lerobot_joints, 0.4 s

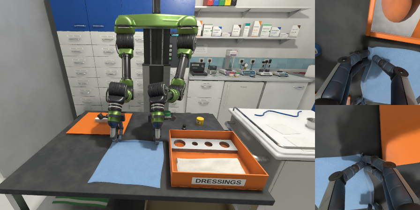R joints -7 21 96 -8 -78 -170, 639 -162 895, -1 0 -100, -100 7 1, 0, tips 0 -13 143, 12 -3 144, -12 -2 144. L joints -21 26 89 -16 -78 -157, 641 32 897, 0 0 -100, 100 6 0, 5, tips 0 20 145, 12 -3 146, -12 -2 146. Torso joints 592. Base. Camera 1205 47 1318, -92 -2 -39, -3 100 1
{"right_j1.pos": -7.5, "right_j2.pos": 21.2, "right_j3.pos": 96.0, "right_j4.pos": -7.5, "right_j5.pos": -78.4, "right_j6.pos": -169.5, "right_grip.pos": 0, "right_thumb_x.pos": 0.0, "right_thumb_y.pos": -13.2, "right_thumb_z.pos": 142.8, "right_index_x.pos": 11.5, "right_index_y.pos": -2.6, "right_index_z.pos": 143.9, "right_middle_x.pos": -11.5, "right_middle_y.pos": -2.4, "right_middle_z.pos": 143.7, "left_j1.pos": -21.5, "left_j2.pos": 26.0, "left_j3.pos": 88.7, "left_j4.pos": -16.0, "left_j5.pos": -77.9, "left_j6.pos": -156.8, "left_grip.pos": 4, "left_thumb_x.pos": 0.0, "left_thumb_y.pos": 19.9, "left_thumb_z.pos": 144.9, "left_index_x.pos": 11.5, "left_index_y.pos": -2.6, "left_index_z.pos": 146.5, "left_middle_x.pos": -11.5, "left_middle_y.pos": -1.8, "left_middle_z.pos": 146.4, "t1.pos": 592.0, "forward.pos": 0.0, "left.pos": 0.0, "turn_left.pos": 0.0}

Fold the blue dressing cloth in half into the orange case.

{"right_j1.pos": -7.5, "right_j2.pos": 21.0, "right_j3.pos": 96.2, "right_j4.pos": -7.5, "right_j5.pos": -78.5, "right_j6.pos": -169.6, "right_grip.pos": 0, "right_thumb_x.pos": 0.0, "right_thumb_y.pos": 10.8, "right_thumb_z.pos": 129.7, "right_index_x.pos": 11.5, "right_index_y.pos": -19.6, "right_index_z.pos": 133.3, "right_middle_x.pos": -11.5, "right_middle_y.pos": -18.9, "right_middle_z.pos": 133.5, "left_j1.pos": -21.4, "left_j2.pos": 25.9, "left_j3.pos": 88.6, "left_j4.pos": -15.9, "left_j5.pos": -78.0, "left_j6.pos": -156.9, "left_grip.pos": 0, "left_thumb_x.pos": 0.0, "left_thumb_y.pos": -9.2, "left_thumb_z.pos": 130.8, "left_index_x.pos": 11.5, "left_index_y.pos": 18.8, "left_index_z.pos": 134.1, "left_middle_x.pos": -11.5, "left_middle_y.pos": 20.0, "left_middle_z.pos": 133.3, "t1.pos": 591.8, "forward.pos": 0.0, "left.pos": 0.0, "turn_left.pos": 0.0}
